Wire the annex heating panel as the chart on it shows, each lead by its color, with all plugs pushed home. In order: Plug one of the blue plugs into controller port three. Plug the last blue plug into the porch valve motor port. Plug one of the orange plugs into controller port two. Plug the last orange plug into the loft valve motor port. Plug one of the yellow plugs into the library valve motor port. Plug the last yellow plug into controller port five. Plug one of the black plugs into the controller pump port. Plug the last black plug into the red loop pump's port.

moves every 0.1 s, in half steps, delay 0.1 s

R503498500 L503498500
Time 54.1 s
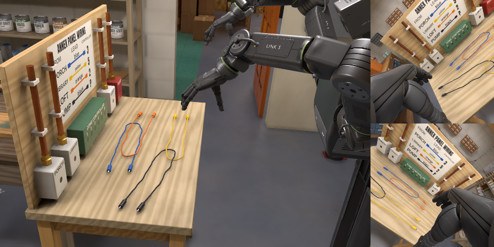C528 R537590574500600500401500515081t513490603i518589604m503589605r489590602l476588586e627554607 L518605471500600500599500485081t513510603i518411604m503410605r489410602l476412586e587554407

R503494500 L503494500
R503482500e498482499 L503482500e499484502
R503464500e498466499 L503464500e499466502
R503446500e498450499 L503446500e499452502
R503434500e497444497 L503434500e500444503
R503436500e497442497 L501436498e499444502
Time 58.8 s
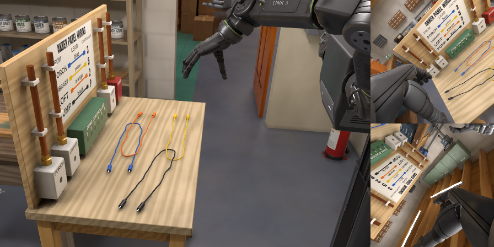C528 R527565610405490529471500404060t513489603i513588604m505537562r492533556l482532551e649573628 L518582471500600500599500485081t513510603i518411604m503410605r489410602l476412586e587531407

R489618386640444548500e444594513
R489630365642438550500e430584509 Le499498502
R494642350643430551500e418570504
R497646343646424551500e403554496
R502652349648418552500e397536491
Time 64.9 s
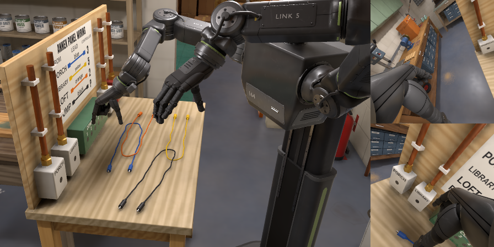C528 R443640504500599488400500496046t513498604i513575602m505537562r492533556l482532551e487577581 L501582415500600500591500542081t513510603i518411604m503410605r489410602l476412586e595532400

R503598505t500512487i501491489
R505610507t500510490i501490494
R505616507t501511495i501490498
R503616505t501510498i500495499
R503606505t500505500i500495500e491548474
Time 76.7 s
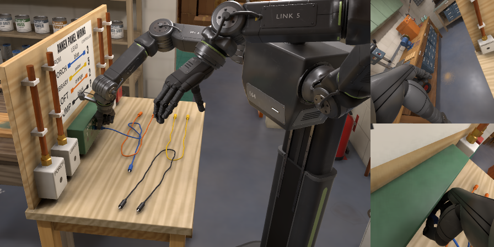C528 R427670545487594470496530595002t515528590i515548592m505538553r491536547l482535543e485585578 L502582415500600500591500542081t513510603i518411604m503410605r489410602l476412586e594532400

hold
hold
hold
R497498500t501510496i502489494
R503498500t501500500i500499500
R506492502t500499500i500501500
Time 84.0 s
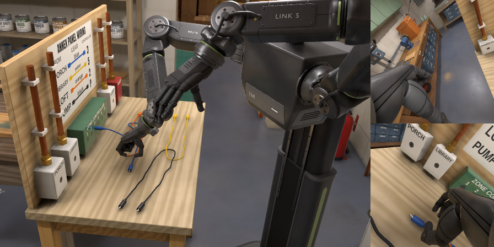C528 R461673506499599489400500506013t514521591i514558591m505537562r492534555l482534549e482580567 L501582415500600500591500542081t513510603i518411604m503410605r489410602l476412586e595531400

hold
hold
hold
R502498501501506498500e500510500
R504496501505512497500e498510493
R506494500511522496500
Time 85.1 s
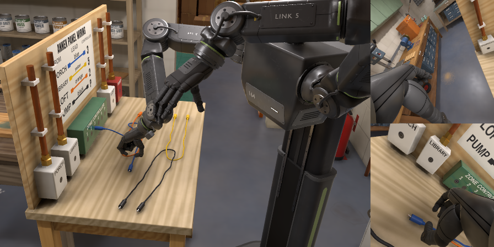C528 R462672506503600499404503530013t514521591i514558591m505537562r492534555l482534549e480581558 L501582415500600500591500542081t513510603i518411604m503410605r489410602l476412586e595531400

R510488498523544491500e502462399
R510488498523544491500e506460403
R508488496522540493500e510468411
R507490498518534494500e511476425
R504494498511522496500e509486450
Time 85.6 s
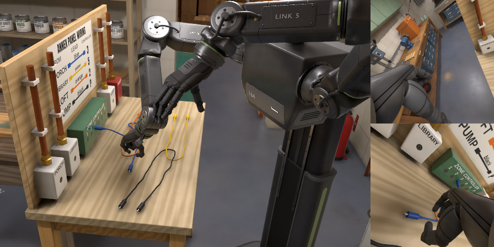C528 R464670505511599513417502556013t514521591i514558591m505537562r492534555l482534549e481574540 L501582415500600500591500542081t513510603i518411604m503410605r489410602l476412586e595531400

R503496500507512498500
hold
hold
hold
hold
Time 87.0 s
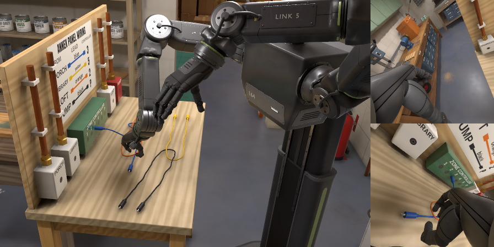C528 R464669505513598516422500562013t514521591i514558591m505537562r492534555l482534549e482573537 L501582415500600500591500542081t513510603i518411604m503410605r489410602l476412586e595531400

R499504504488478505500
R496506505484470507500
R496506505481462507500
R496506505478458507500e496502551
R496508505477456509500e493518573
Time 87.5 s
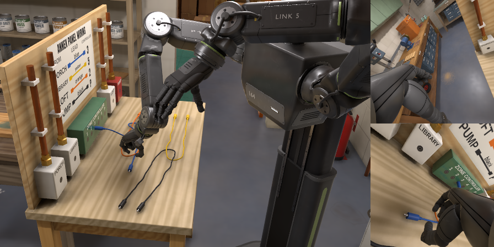C528 R463671506507599508411502545013t514521591i514558591m505537562r492534555l482534549e481571543 L501582415500600500591500542081t513510603i518411604m503410605r489410602l476412586e595531400

R496508505477456509500e493536594
R496508505477456509500e497548605
R495508506477458509500e503550608
R493506505477462509500e509550597
R493506505482468509500e512548584
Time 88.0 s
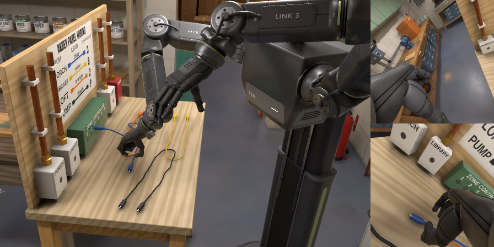C528 R462673506501600493401502516013t514521591i514558591m505537562r492534555l482534549e481579562 L501582415500600500591500542081t513510603i518411604m503410605r489410602l476412586e595531400

R497504503488478505500e510534556
hold
R502498501496494502500
hold
hold
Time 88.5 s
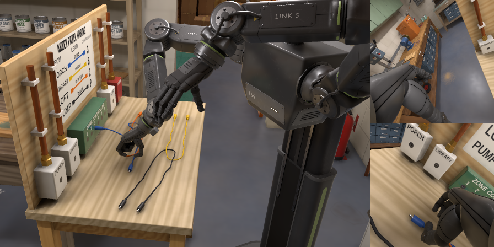C528 R461673506499599488400500506013t514521591i514558591m505537562r492534555l482534549e482583570 L501582415500600500591500542081t513510603i518411604m503410605r489410602l476412586e595531400

hold
R502498501503504500500
R503498500504510498500e498510493
R504496498508518496500
R507494498512526495500
R508492496515532495500
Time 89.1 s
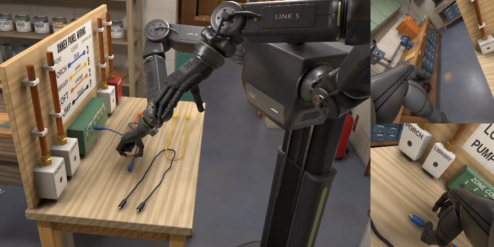C528 R461673506500600490401501512013t514521591i514558591m505537562r492534555l482534549e482584568 L501582415500600500591500542081t513510603i518411604m503410605r489410602l476412586e595532400

R508490496518536494500
R508490496519538493500e490488431
R510490498521540491500e491478427
R510490498521540491500e494472424
R510490498519540493500e498472419
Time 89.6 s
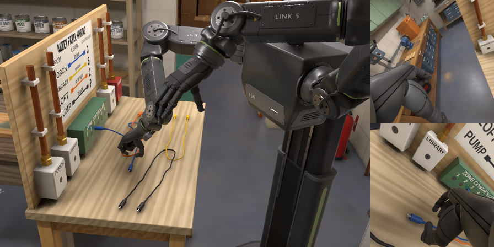C528 R463671506504600502407503537013t514521591i514558591m505537562r492534555l482534549e480582556 L501582415500600500591500542081t513510603i518411604m503410605r489410602l476412586e595531400

R508492496519540493500e502470418
R508490496519538493500e506468416
R508490496518534494500e508472426
R505490497515530495500e509478437
hold
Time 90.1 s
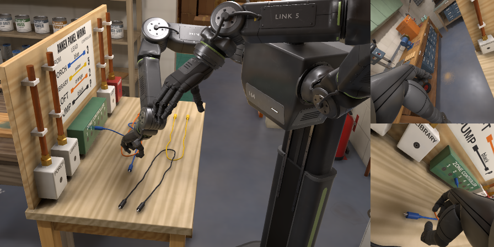C528 R465670505511599513420501560013t514521591i514558591m505537562r492534555l482534549e481576541 L501582415500600500591500542081t513510603i518411604m503410605r489410602l476412586e595531400

hold
R503498503503504500500
hold
R502498501
hold
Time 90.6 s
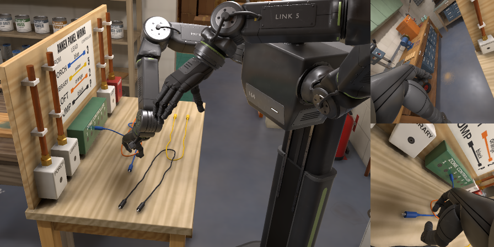C528 R465669505513598516424500565013t514521591i514558591m505537562r492534555l482534549e481575538 L501582415500600500591500542081t513510603i518411604m503410605r489410602l476412586e595531400

hold
R502502501497496500500e501496496
R502506501494490500500e501492498
R499512502490480505500
R496516502486472507500
R494520500484464507500
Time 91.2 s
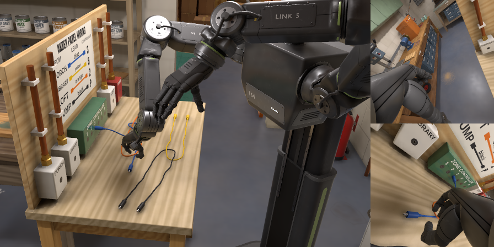C528 R464671505510599513419501558013t514521591i514558591m505537562r492534555l482534549e481574539 L501582415500600500591500542081t513510603i518411604m503410605r489410602l476412586e595531400

R494522500481460507500
R494524500478458507500e495510540
R494524500478458507500e493524554
R496524499478458507500e493536567
R496524499479458509500e495544574
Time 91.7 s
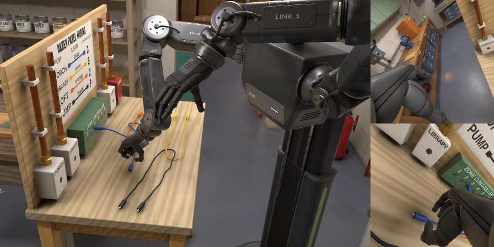C528 R462676504503600501406503533013t514521591i514558591m505537562r492534555l482534549e480576547 L501582415500600500591500542081t513510603i518411604m503410605r489410602l476412586e595531400

R494526500479460509500e498546577
R496526502481462507500e502550575
R496526502484470507500e502546562
R499524502488478505500e505540546
R500522500e504536529
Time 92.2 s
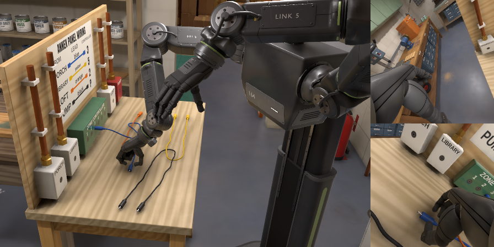C528 R461681504500599490400501510013t514521591i514558591m505537562r492534555l482534549e480585560 L501582415500600500591500542081t513510603i518411604m503410605r489410602l476412586e595531400

R500520500e503530518
Re502522510
R502506501
hold
hold
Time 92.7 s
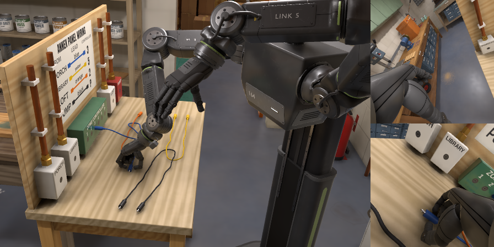C528 R461684504500599488400500507013t514521591i514558591m505537562r492534555l482534549e481589563 L501582415500600500591500542081t513510603i518411604m503410605r489410602l476412586e595531400

hold
Rt500503500i500497500l501499501
Rt500505500i500495500
hold
Ri501495500
Ri501495500
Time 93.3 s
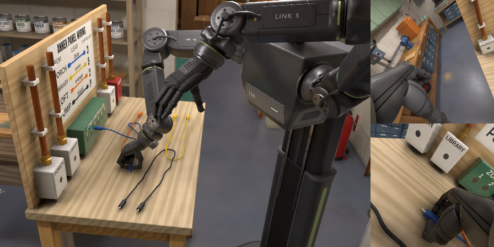C528 R461684504500599488400500507007t514526591i515553592m505537562r492534555l482533550e481589563 L501582415500600500591500542081t513510603i518411604m503410605r489410602l476412586e595531400

Rt500501500i501495500
Ri499500500
Rt500501499i500499499m500500499
Rt501503498i501497498m500500497r500500498l500500498
Ri501496498
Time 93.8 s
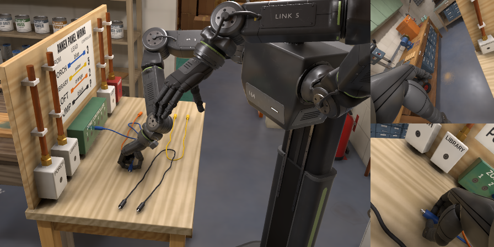C528 R461684504500599488400500507005t514526590i515550592m505537562r492534555l482533550e481589563 L501582415500600500591500542081t513510603i518411604m503410605r489410602l476412586e595531400

Rt501504498i501495498m500500497r500500497l500500498
Rt500503499m500500497l500500498
Rr500500498
Rt500505498i500494498m500500497r500500498l500501498
R502492501t501512494i502489494
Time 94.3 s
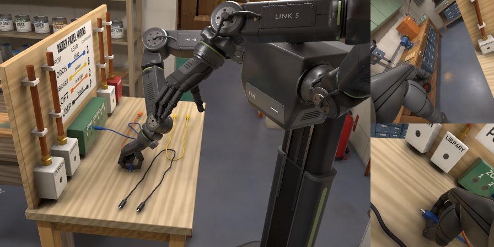C528 R461684504500599488400500507004t515527590i516549591m505537557r492533552l482533546e481589563 L501582415500600500591500542081t513510603i518411604m503410605r489410602l476412586e595531400

R502484501t502518490i503484489r500501498l500501498e502502513
R500472503500506500500t503519490i504483488m500501498e505504522
R502464504498512499500i504482487r500501498l500501498
R502460507496522499500m500501498r500501498
R501460511496532499500t502519489
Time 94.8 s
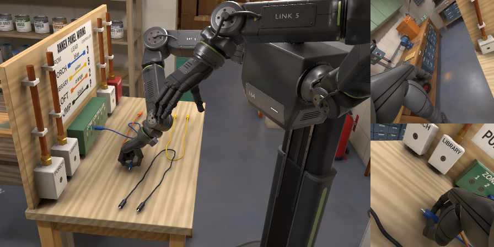C528 R461680504499599488401501511003t515528590i515548591m505538554r492534549l482535544e481589566 L501582415500600500591500542081t513510603i518411604m503410605r489410602l476412586e595531400

R499462510496542499500
R501464511495546496500e496482489
R500466513495548496500r500501499e496482489
R500466513495548496500e499480489
R501466514495548496500e497476485
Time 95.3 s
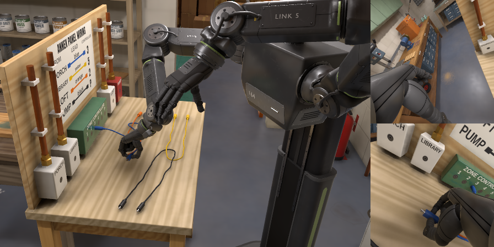C528 R461673506497599484408504539002t515528590i515548591m505538553r492536547l482535543e481586566 L501582415500600500591500542081t513510603i518411604m503410605r489410602l476412586e595531400

R502466513495548496500e497470479
R500466513495548496500e497462479
R500468513495550496500e498460475
R500466513495550496500e499458473
R501466514495550496500e501456477
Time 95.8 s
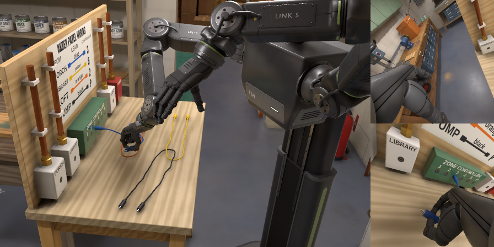C528 R460666508494598482426508567002t514529590i515548592m505538553r492536547l482535543e481579562 L501582415500600500591500542081t513510603i518411604m503410605r489410602l476412586e595531400

R501466514495548496500e502456476
R501468514495548496500e504456477
R499472517495548496500e504462480
R499478520495548496500e506464481
R498486527495548496500e504472485
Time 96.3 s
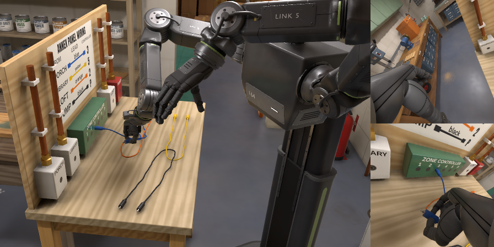C528 R460660511490598481453512587002t514529590i515548592m505538553r492536547l482535543e482570559 L501582415500600500591500542081t513510603i518411604m503410605r489410602l476412586e595531400

R497492531495550496500e504480495
R496496533495550496500e504482495
R497498534495548496500e504484498
R496498533495548496500
R497498534495548496500
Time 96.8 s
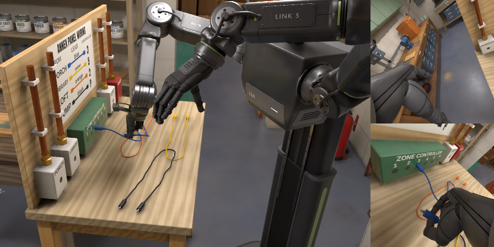C528 R459659517487597481485517597002t514529590i515548592m505538553r492536547l482535543e483566559 L501582415500600500591500542081t513510603i518411604m503410605r489410602l476412586e595531400

R496498536495548496500
R496500536495548496500
R496500536495550496500
R497500534495548496500
R497498531497544497500
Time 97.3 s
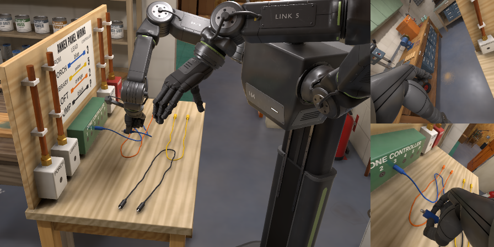C528 R457659524483597483518520596003t514529590i515549592m505538553r492536547l482535543e483568564 L501582415500600500591500542081t513510603i518411604m503410605r489410602l476412586e595531400

R499498526497536497500
R499498517498524499500
hold
hold
Rt503518490i504481486
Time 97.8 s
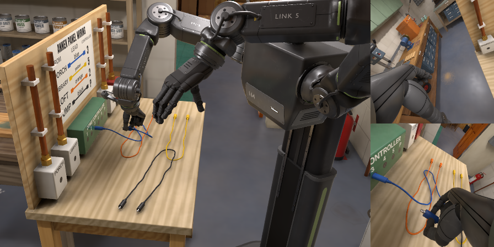C528 R457659528481597485537521591003t514529590i515548592m505538553r492536547l482535543e483569567 L501582415500600500591500542081t513510603i518411604m503410605r489410602l476412586e595531400

hold
hold
B503502504
B512508515
B524515530
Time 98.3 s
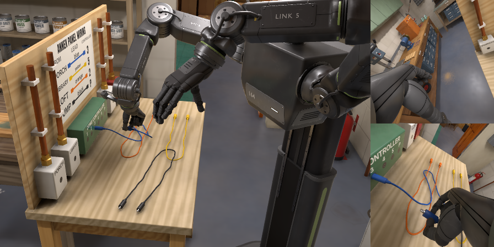C528 R456659527481597485536521591003t515528590i516548592m505538553r492536547l482535543e481569562 L502582414500600500590500543081t513510603i518411604m503410605r489410602l476412586e595531398

B534522544
B541527552
B543528554
B539526550
R508496509 B532521541
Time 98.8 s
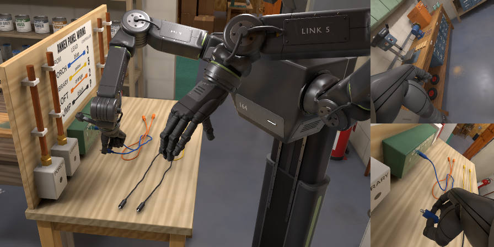C528 R443660479485597483520520596003t515528590i516548592m505538553r492536547l482535543e461569519 L507583376501600501581499558081t513510603i518411604m503410605r489410602l476412586e604531378

B521514528
B509506512
hold
hold
R499500502498500499500
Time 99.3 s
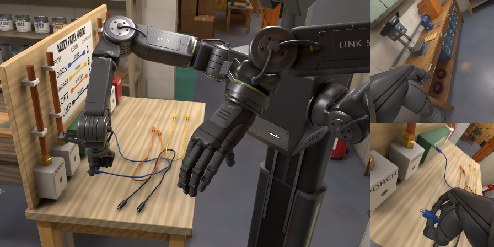C528 R441659463485597481513521597003t515528590i516548592m505538553r492536547l482535543e457569507 L513582365500600500577500563081t513510603i518411604m503410605r489410602l476412586e607531374

hold
hold
hold
hold
hold
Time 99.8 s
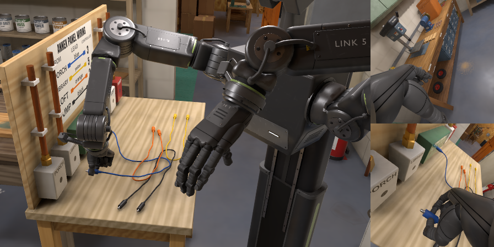C528 R441659462486597481513521597003t515528590i516548592m505538553r492536547l482535543e457569507 L512583364500600500577500563081t513510603i518411604m503410605r489410602l476412586e607531374

hold
hold
hold
hold
hold
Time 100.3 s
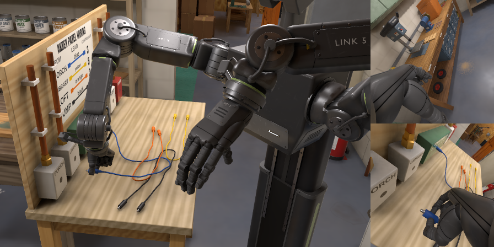C528 R441659463486597481513521597003t515528590i516548592m505538553r492536547l482535543e457569507 L512582364500600500577500563081t513510603i518411604m503410605r489410602l476412586e607531374

R503504503
R503512503
R504522501
R504526501
R504522501
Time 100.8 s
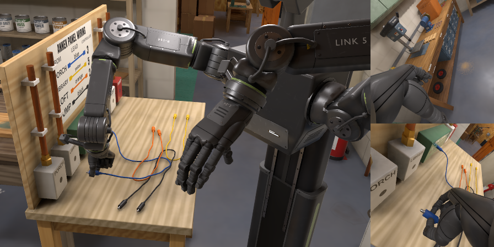C528 R441662463486597481514521597003t515528590i516548592m505538553r492536547l482535543e457571506 L512582365500600500577500563081t513510603i518411604m503410605r489410602l476412586e607531374

hold
hold
R503500503
hold
hold
R490502502
